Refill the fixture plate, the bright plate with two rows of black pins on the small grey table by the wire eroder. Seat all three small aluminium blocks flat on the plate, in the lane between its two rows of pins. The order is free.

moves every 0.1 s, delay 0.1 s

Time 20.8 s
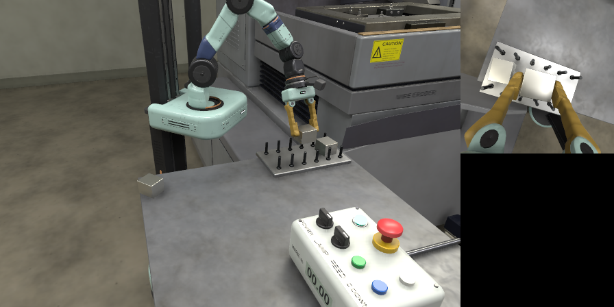C529 R553608474518589459408500460049e506520499

R501511501
R501517501
R500521501
R499520501
R499516501
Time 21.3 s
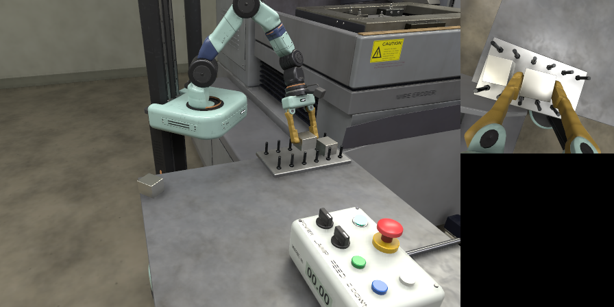C529 R554615474518589458408500460049e510524500

R500512500
R499510500500500500515
R499506500
hold
hold
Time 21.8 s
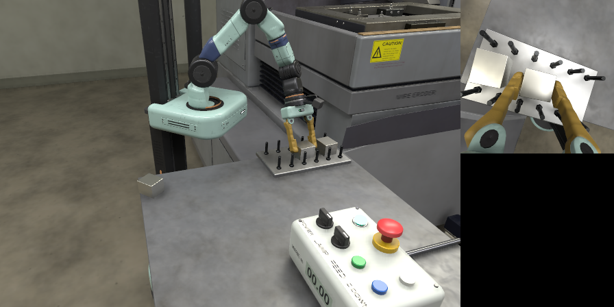C529 R553622474518589458408500460049e515527499

hold
hold
hold
hold
R500491500
R500482499
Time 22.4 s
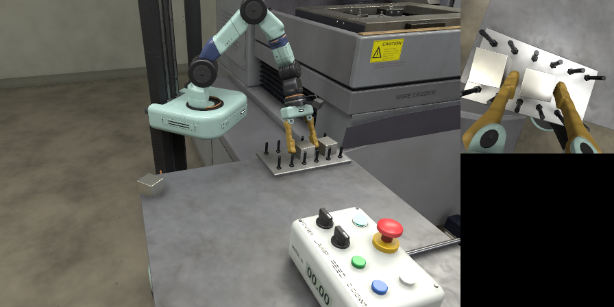C529 R553622474518589458408500460064e515527499

R496471496500501500500
R490464491500502500500
R479468481501506501500
R469478471501509501512
R464487465501512500500
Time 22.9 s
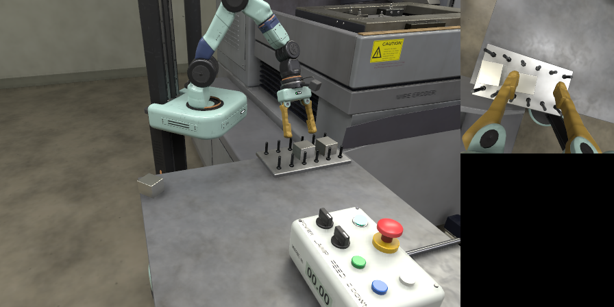C529 R547606469516590459406500465064e503519498

R461491464501514500500
R460493464501514501500
R459494465500514501500
R458494467500514501500
R456493470501514501500
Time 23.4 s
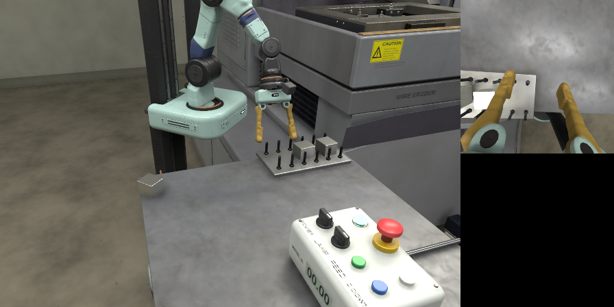C529 R527602450507591459401502488076e491515494

R453492474501514501500
R451493477500515501500
R449493481500515502500
R448493485501514502500
R447493490501514501500
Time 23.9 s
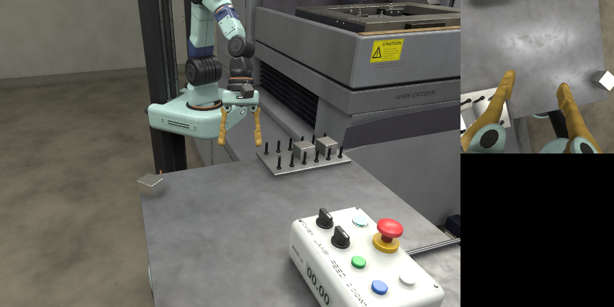C529 R502599438497592461401502513076e483514495

R446493493501514501500
R445493497501514502500
R445494499501515502500
R445494501501515502500
R446494502501514502500
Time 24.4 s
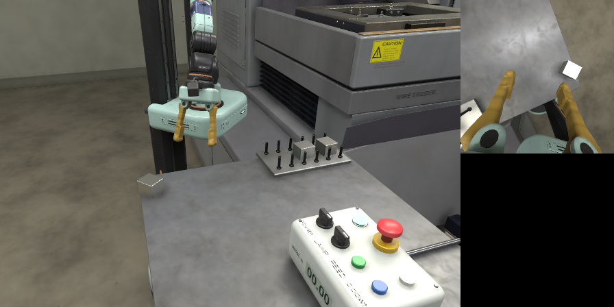C529 R471595436488593466408502539076e479514499

R448494502501512502500
R451495501501509502500
R462496501501506502500
R474497501
R486498501
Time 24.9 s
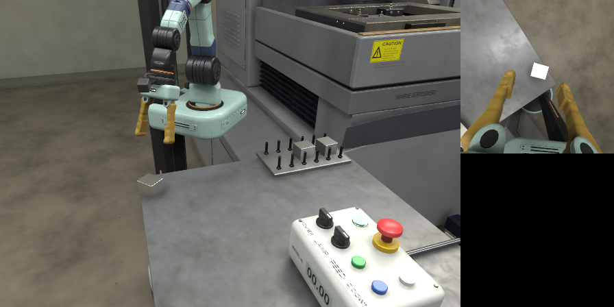C529 R451593436483594469414501551076e478514496

hold
hold
hold
R500502500
R500508500e500509500
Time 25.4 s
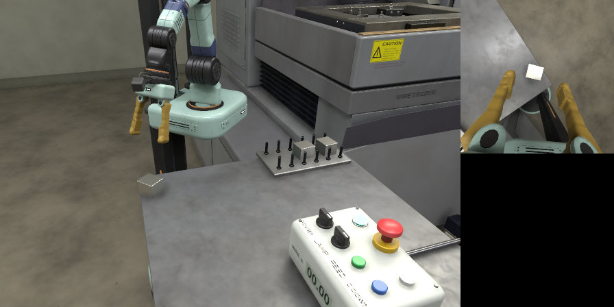C529 R449592436482593469414500551076e477514496

R500517500e500518500
R500523500e500522499
R500525500e499521497
R500524500e499520498
R500522500e500520499
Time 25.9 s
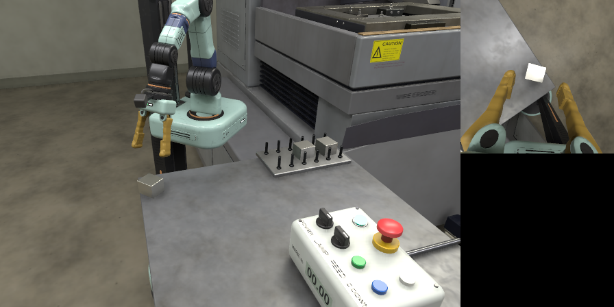C529 R449603436482593469414500551076e477522495

R500520500e500520500
R500517500e501520501
R500510500e501518504
hold
hold
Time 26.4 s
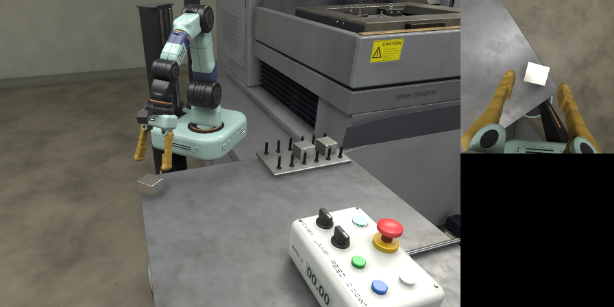C529 R449611436482593469414500551076e477532496

hold
hold
hold
R499508498
R497516496
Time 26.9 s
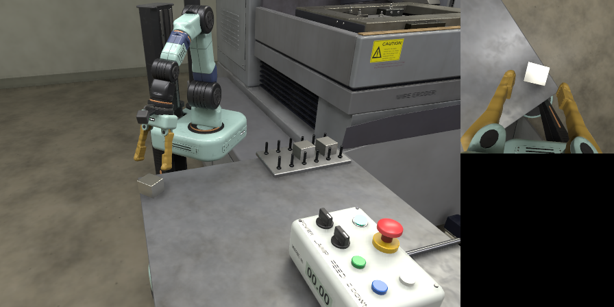C529 R449612436482593469414500551076e477533496

R496523494500501500500
R496526493
R497523494
R498516496500500500460
R499509498500500500460
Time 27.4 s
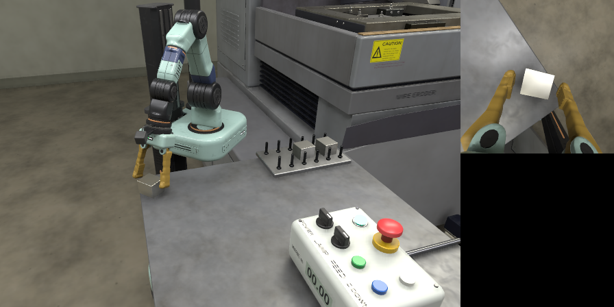C529 R447623433481594470415500552076e473535487

R499504499500500500460
hold
R500500500499500500460
R500500500500500500490
R500500500500500500490
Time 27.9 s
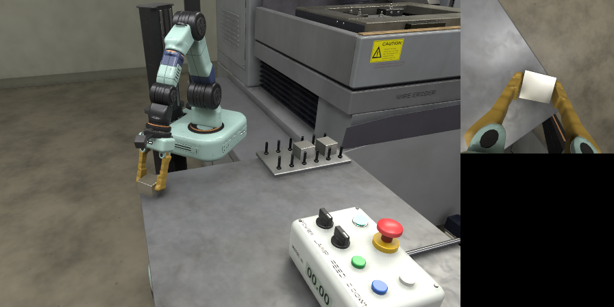C529 R447625433481593469415500552049e472535485

R500500500500500500490
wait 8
R500491500
R503481500
R515475502500498500500
R529475505500495500500
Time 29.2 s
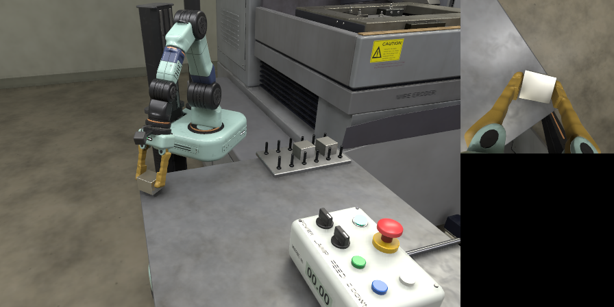C529 R448620433481594470414500552049e475534490

R543482507500490500500
R552490508500486499500
R556495509500483499500
R557496511500483498500
R557496514501483498500
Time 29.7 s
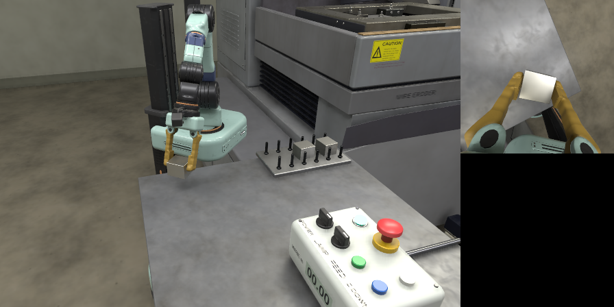C529 R469613436486593466406498535049e479533500

R556497516501483498500
R555497519501482498500
R554497522501482498500
R553497525501483498500
R552497527501483498500
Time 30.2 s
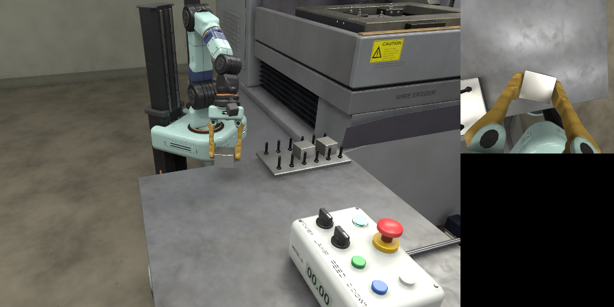C529 R498611445497593464400499505049e476533505

R550497529501483499500
R549497531502483499500
R547497531502484499500
R543497529501487499500
R533498523501492499500
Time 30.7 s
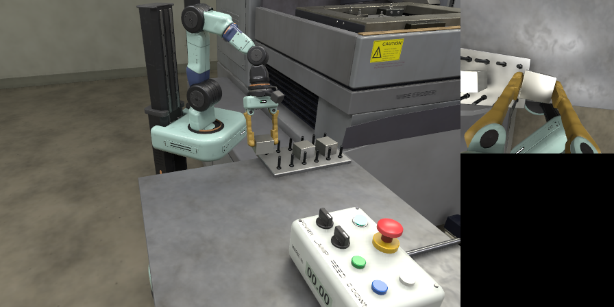C529 R524609460507593465403498476049e477533501

R523499516501496498500
R512500508
hold
hold
R500499500
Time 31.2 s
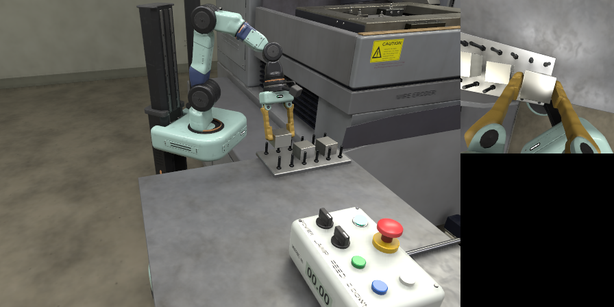C529 R534609468511593466405500469049e482533499

R500500500
R500504500
R501510500500499500500
R501517500
R500521500
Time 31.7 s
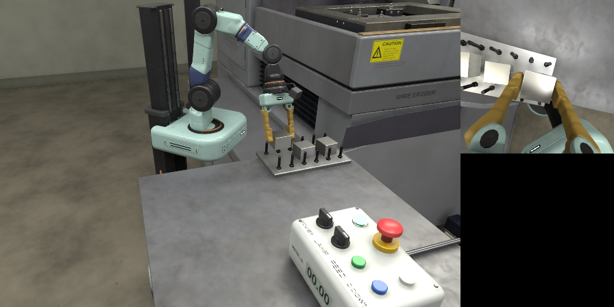C529 R534611467512593466405500468049e484533499

R500520501
R500516501
R500513501
R500510500501500500515
R499505500
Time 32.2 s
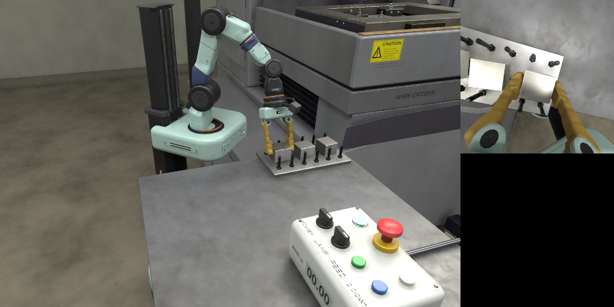C529 R535621468511593466405500468049e490534497

hold
hold
hold
hold
hold
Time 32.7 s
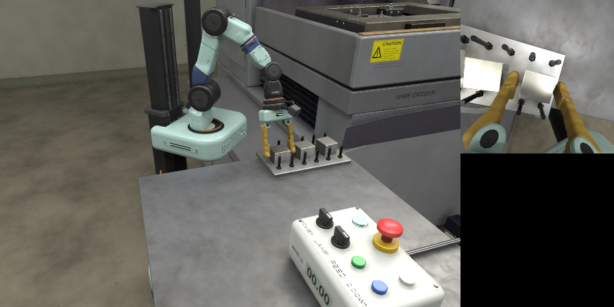C529 R534622468511594467405500468064e490534497

hold
R500493500
R500484500
R500472500499500500500
R498464501
R491462505
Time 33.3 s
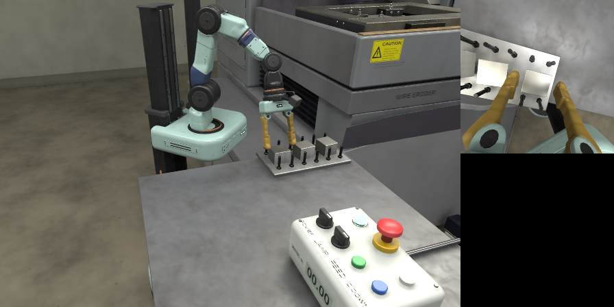C529 R534613468512593466405500468064e486533498

R485466508500500501526
R484476509
R487485507
R493494504
hold
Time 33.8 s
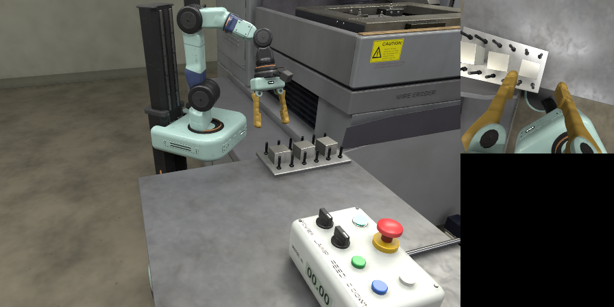C529 R528600472512593466405500468079e473533501

hold
hold
hold
hold
hold
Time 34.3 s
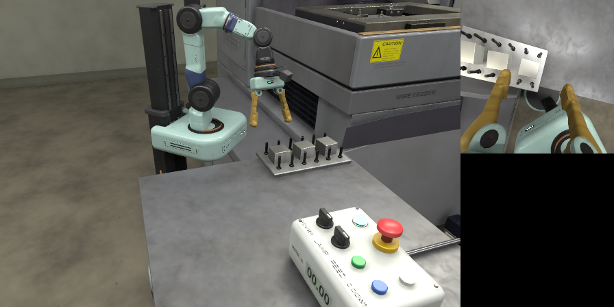C529 R528600472511593466405500468090e473533501

hold
hold
hold
hold
hold
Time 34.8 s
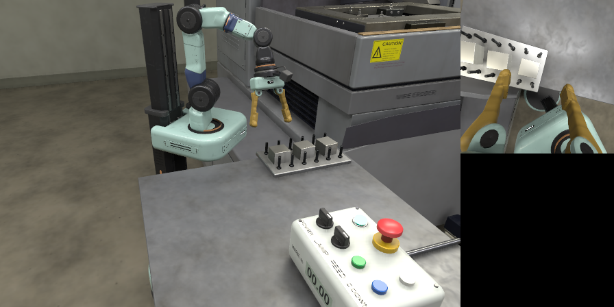C529 R528600472511593466405499468090e473533501

done
